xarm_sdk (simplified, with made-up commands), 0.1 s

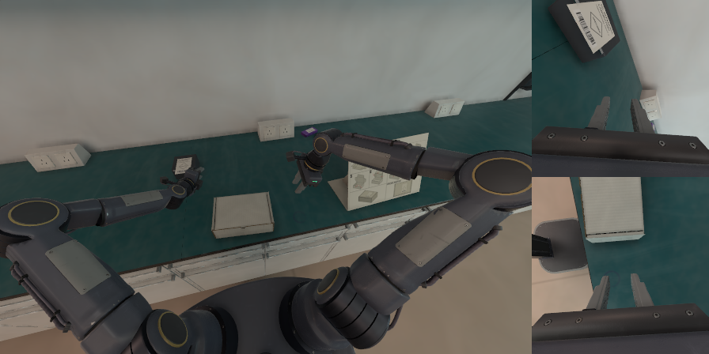R 442 -218 212, 10 26 -96, 99 -7 8, 33. L 667 174 129, 87 -26 -41, 27 -44 85, 33. Base. Camera 50 -16 741, 65 -13 -75, -20 -98 0
right.set_servo_cartesian([442.1, -217.8, 211.6, 175.0, -15.1, 87.3])
right.set_gripper_position(257)
left.set_servo_cartesian([667.3, 173.9, 129.4, 115.8, -18.4, 64.9])
left.set_gripper_position(251)
base.move(0.0, 0.0, 0.0)

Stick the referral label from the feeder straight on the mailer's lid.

right.set_servo_cartesian([442.0, -217.6, 211.7, 175.0, -15.1, 87.2])
left.set_servo_cartesian([674.6, 196.4, 129.8, 112.0, -14.5, 71.5])
base.move(0.1, 0.0, 0.0)
